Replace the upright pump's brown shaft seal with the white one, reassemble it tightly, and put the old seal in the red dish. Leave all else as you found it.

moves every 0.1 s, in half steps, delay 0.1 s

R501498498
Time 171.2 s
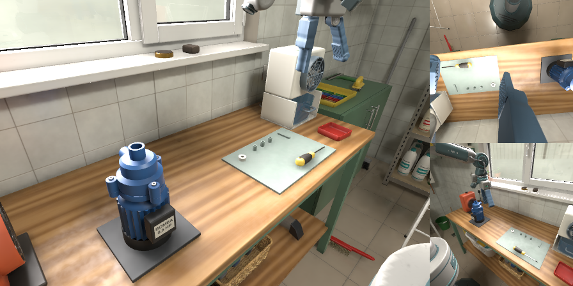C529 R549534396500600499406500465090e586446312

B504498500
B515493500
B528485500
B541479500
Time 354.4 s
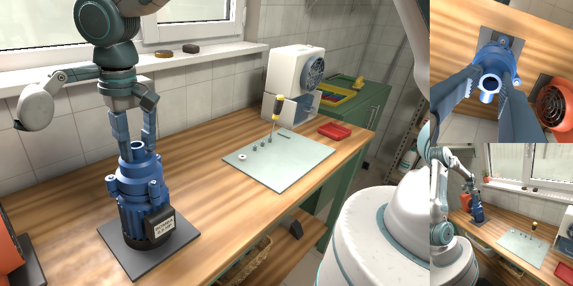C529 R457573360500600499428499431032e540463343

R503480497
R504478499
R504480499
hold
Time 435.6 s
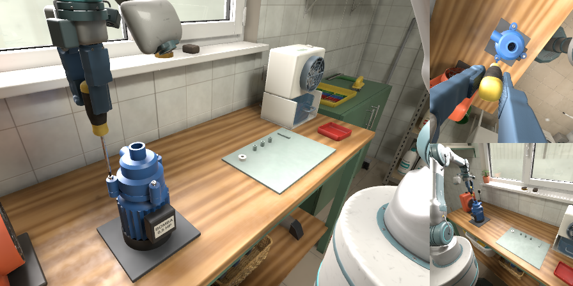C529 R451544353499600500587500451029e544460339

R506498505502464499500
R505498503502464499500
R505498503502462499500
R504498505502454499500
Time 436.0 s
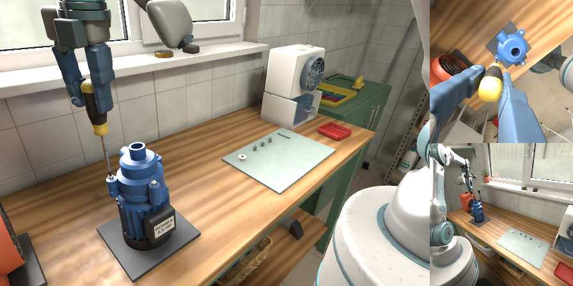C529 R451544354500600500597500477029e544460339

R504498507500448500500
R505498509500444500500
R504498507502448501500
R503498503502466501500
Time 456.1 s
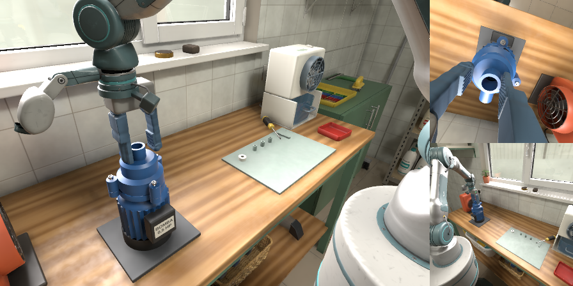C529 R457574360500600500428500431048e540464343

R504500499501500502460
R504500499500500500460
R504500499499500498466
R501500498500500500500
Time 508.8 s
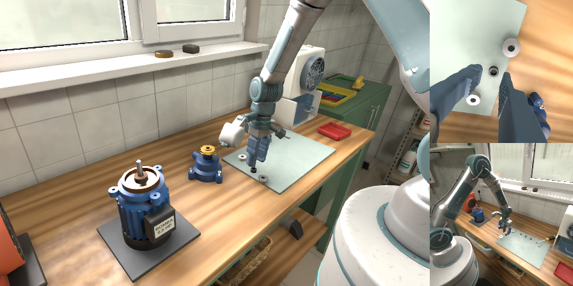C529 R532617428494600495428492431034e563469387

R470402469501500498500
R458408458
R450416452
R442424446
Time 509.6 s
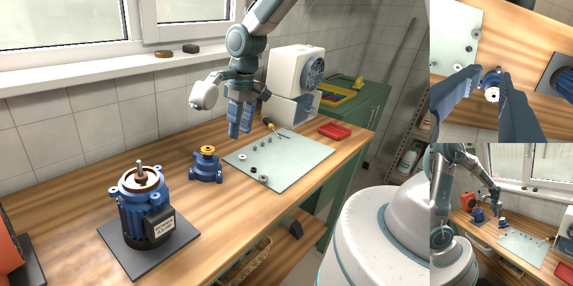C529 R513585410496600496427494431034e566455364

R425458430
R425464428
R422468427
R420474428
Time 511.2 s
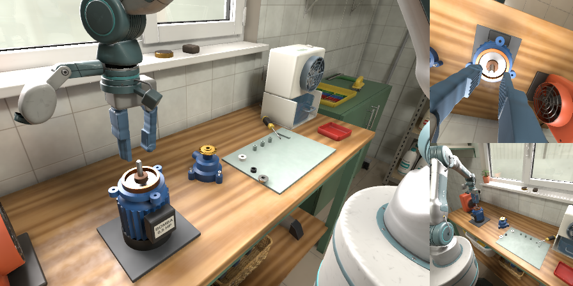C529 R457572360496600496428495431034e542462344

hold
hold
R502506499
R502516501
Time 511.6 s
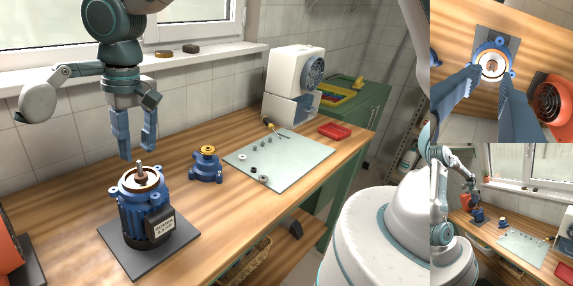C529 R457573360496600496428494431034e542462344

R504530501
R504542501
R504552499
R502552499
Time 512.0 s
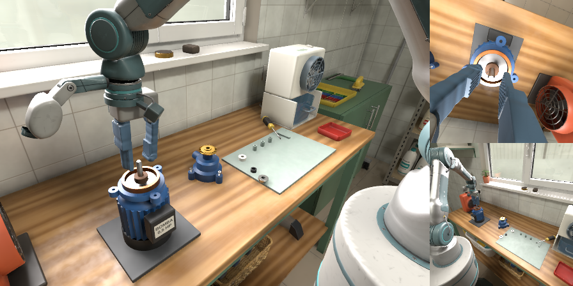C529 R457580360496600496428494431034e539464344

R504542499
R504530501
R504516501
R504506499
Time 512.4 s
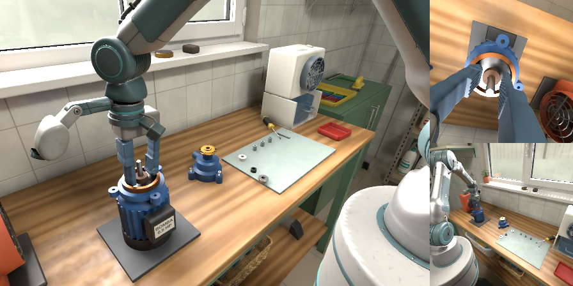C529 R457589361496600496428494431034e536467345

hold
hold
R503500497500500500466
hold
hold
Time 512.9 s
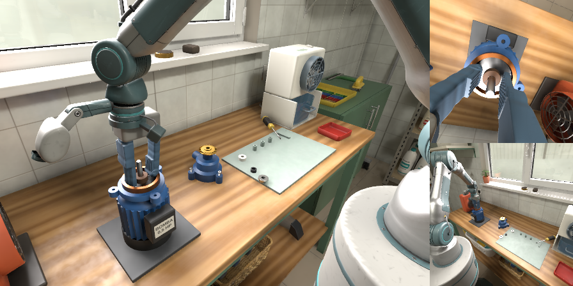C529 R457589361496600496428495431033e535468345

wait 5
R501496498
R501490498
R501478498
R501462498499500502500
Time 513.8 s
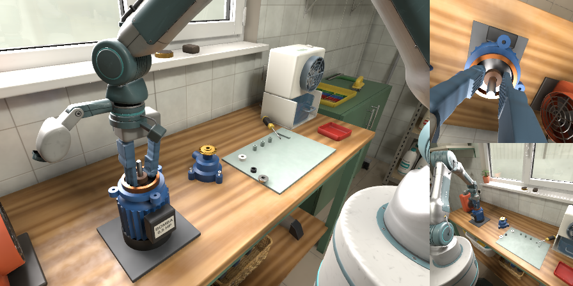C529 R457589361496600496428494431029e535468346

R501446498
R504436499499500502500
R512436507
R524440518
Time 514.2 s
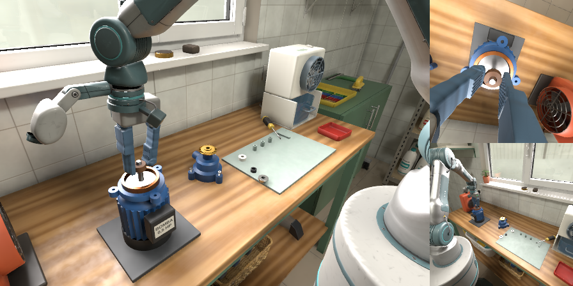C529 R457578361495600495428493431029e541463345

R549456538
R570472554
R590488572
R603496582
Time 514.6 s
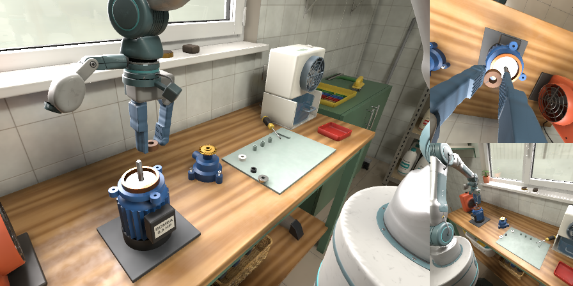C529 R468570370494600495428492431029e552457347

R609500587
R609500587
R609500587
R609502587
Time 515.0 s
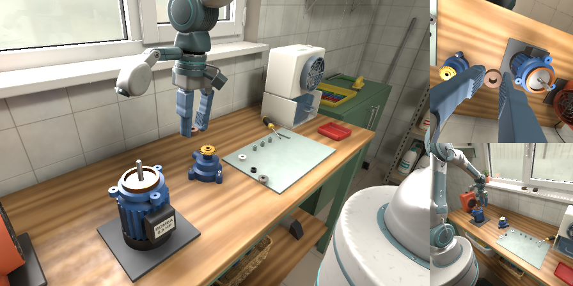C529 R487571386494600494428491431029e561453351

R611502588
R611502588
R610502589
R610502589
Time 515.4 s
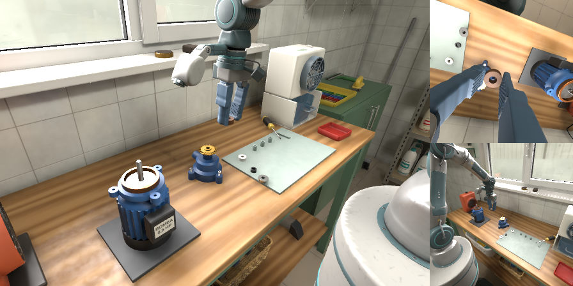C529 R509571404493600494428491431029e571451356

R610504589
R609508587
R609512587
R609516587
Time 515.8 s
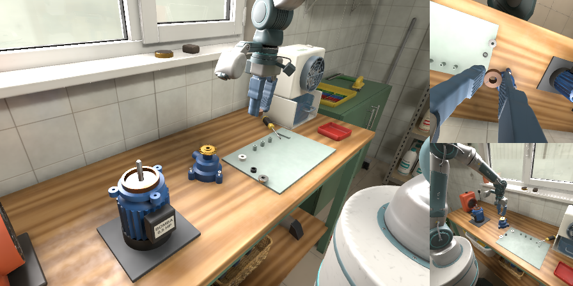C529 R534573424493600494428491431029e580451364

R610516589
R608516589
R607516587
R607518587
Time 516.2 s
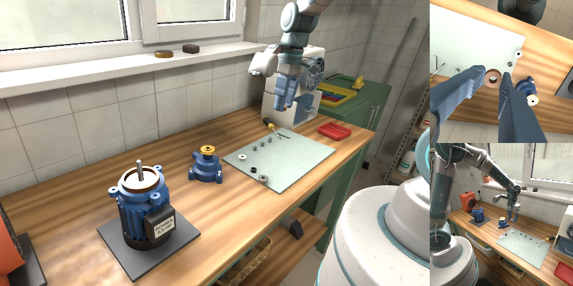C529 R553576440493600494428491431029e584454373

R608518589
R607522587
R606526585
R605532586
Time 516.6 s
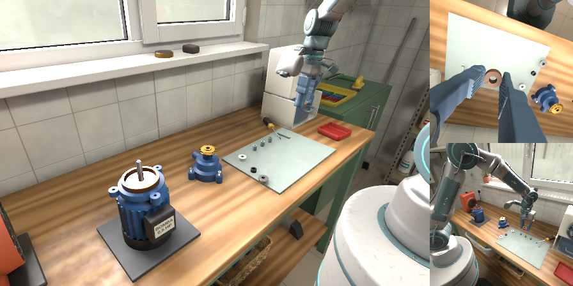C529 R575580459493600494428491431029e591460385

R602538585
R600542585
R600544585
R602546583
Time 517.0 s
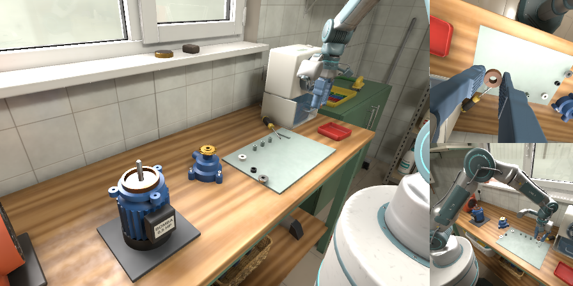C529 R596588476493600494428491431029e601471400

R598550579
R594556579
R587568575
R580578566501500498500
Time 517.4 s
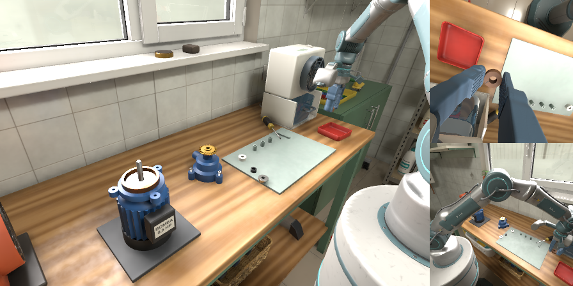C529 R617599493493600494428491431029e611488413

R563580552
R547576538503500497500
R525558522
R512540511
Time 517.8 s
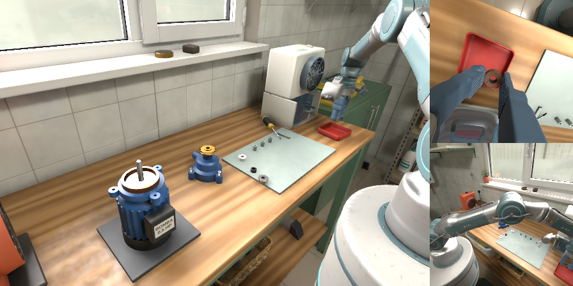C529 R631615505494600494428491431029e619509423

R501518504
hold
hold
hold
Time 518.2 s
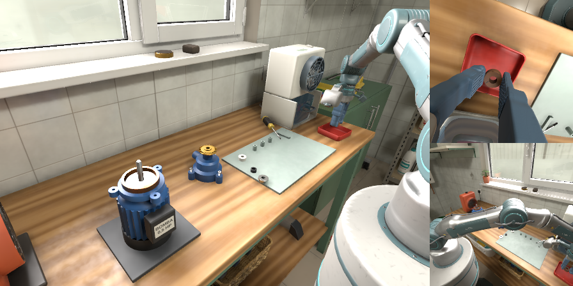C529 R633621507494600495428492431029e619514425

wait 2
R496496495
hold
R497496497
hold
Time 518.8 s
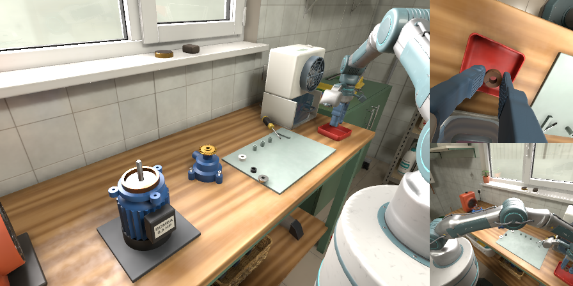C529 R632621506494600495428492431029e619514425

hold
R501504496
R503512495
R503524495
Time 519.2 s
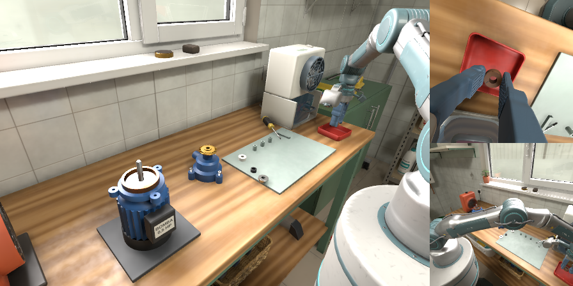C529 R632621506494600495428492431029e619514425

R501532498
R499536496
R499530496
R499520496
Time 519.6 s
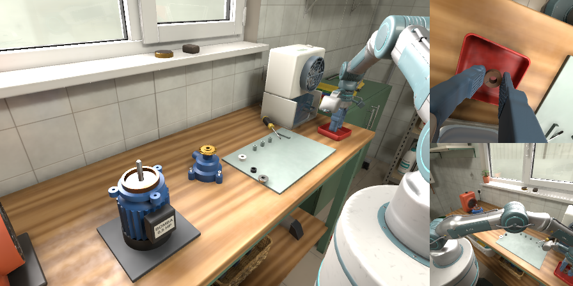C529 R633628506494600495428492431029e620519426

R499510498
R499504498
hold
R499500496
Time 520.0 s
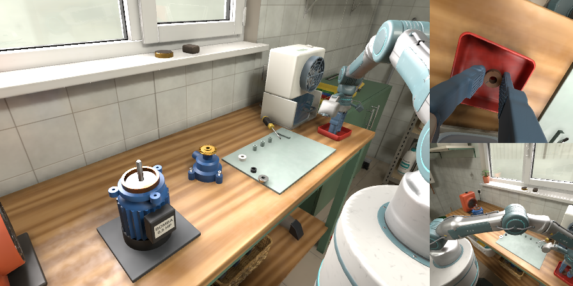C529 R633631506494600495428492431029e620521427

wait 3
R499500496
hold
R499502496
hold
hold
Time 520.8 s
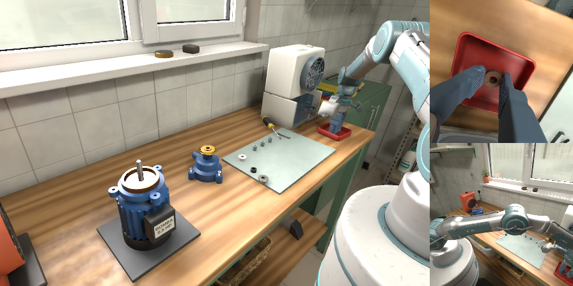C529 R633632506495600495428493431029e620521427

R499496498
hold
hold
hold
hold
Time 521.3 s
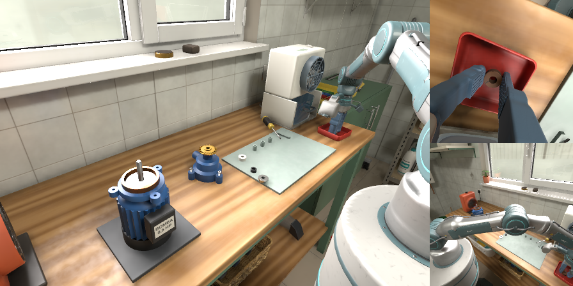C529 R633632506494600495428492431029e620521427

R499498496500500500510
R499498496500500500509
hold
hold
hold
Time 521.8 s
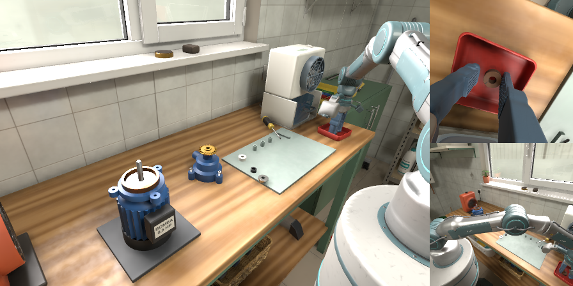C529 R633632506494600495428492431038e620522427

hold
R497492497
R496484495
R491468492500500500503
R484452488
R467442479
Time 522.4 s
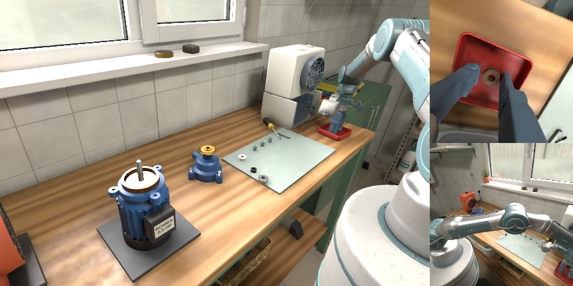C529 R632628506494600495428492431041e619516426

R451444469502500499500
R429456458
R412470449501500498500
R403480445
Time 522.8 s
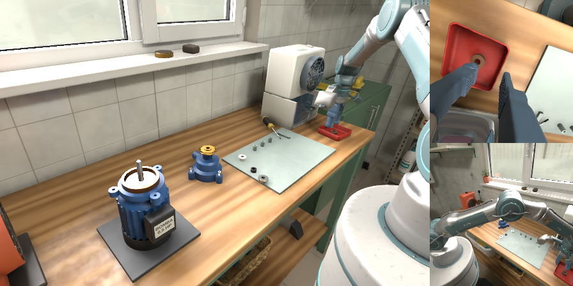C529 R623619500495600496428494431041e614504422

R402482443
R402486443500500500500
R401488441
R400490442
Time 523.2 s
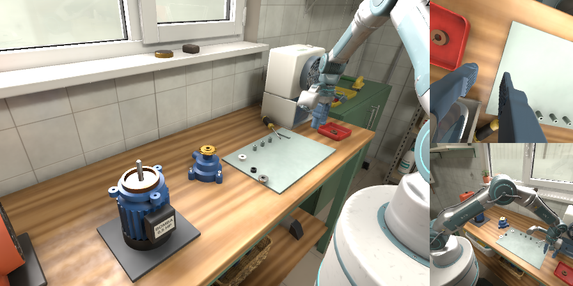C529 R603616489497600497428495431041e603491416

R400490444
R400492444
R400492442
R400494442
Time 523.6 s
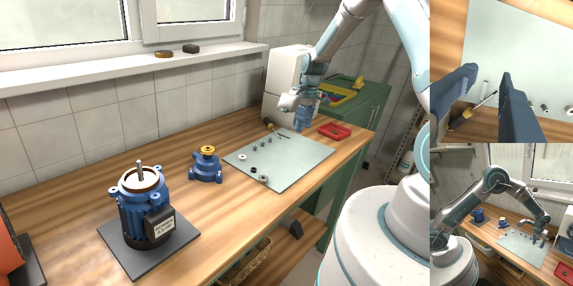C529 R582614478497600497428496431041e592484411

R400492442
R400494444
R402494443
R402496443
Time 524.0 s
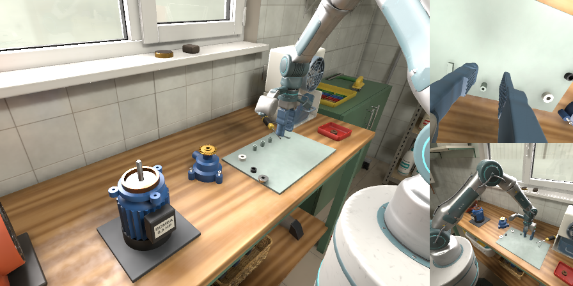C529 R561614466497600497427496431041e580479405

R402498443
R402504443
R404514445
R414520450
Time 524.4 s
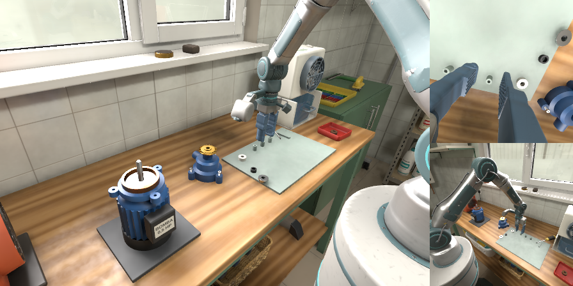C529 R541614455497600497427496431041e569477399

R429520458
R450516471
R470510482
R486504489
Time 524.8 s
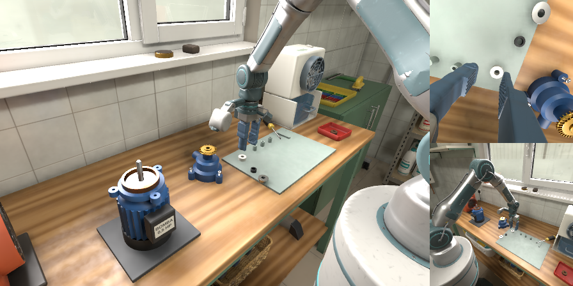C529 R525619446497600497427496431041e559480396

hold
R502496499501500502500
hold
R504498499500500500494
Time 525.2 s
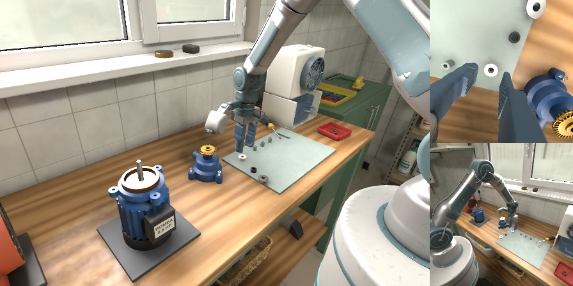C529 R524619445497600497427495431041e558480396

R504504499
R502512501
R503526503
R503536503501500502500
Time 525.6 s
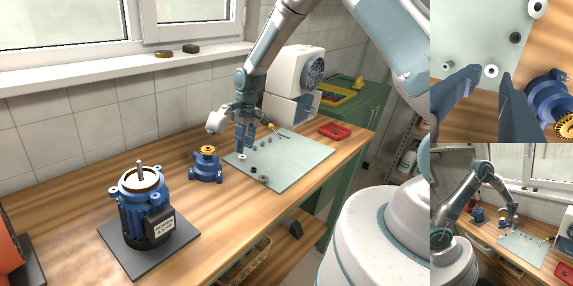C529 R524620445497600496427495431035e558481397

R502538501
R502532499
R504522499
R504514499
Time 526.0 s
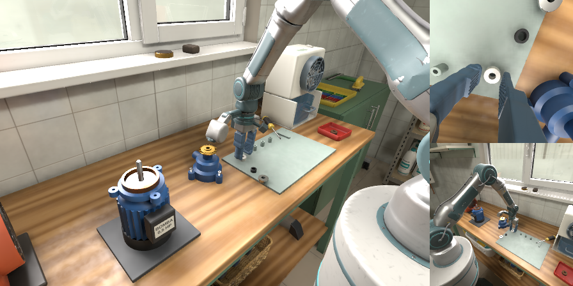C529 R524628446496600496428495431035e556486401

R502508499
hold
hold
hold
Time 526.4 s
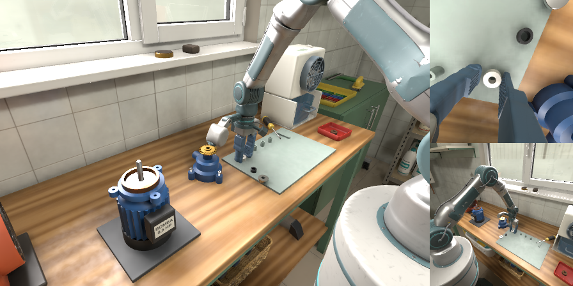C529 R524631446496600497428495431035e556487402

hold
hold
R504498499
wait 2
R504498499
hold
R502498499500500500465
hold
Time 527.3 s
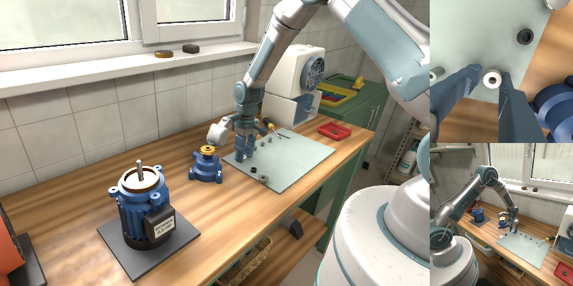C529 R525631446496600497427495431035e556487402

hold
hold
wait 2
R501494498
R501488498
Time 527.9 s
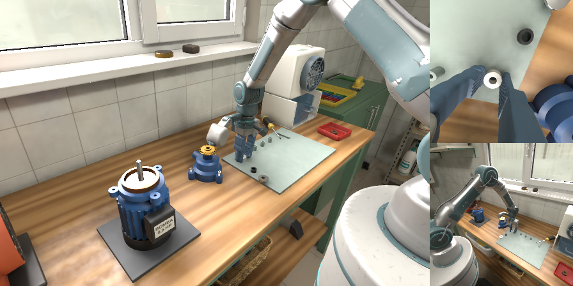C529 R525630446496600496427495431028e556487402

R501472498
R501454496
R497430490498500501500
R491414484
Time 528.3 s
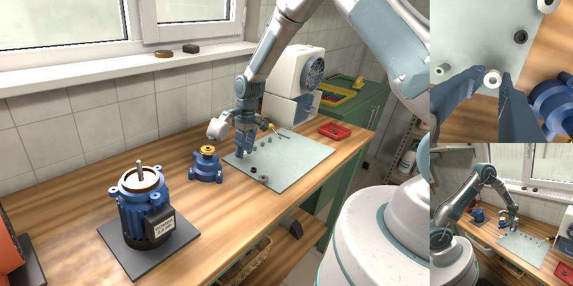C529 R524624446496600497427495431028e557484400

R482404474499500502500
R475402464
R467406453498500501500
R461414445
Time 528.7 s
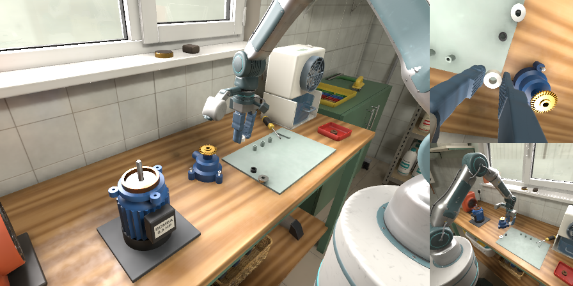C529 R520605440495600496427494431028e561472389

R455422438
R451426433
R448430430
R447436426
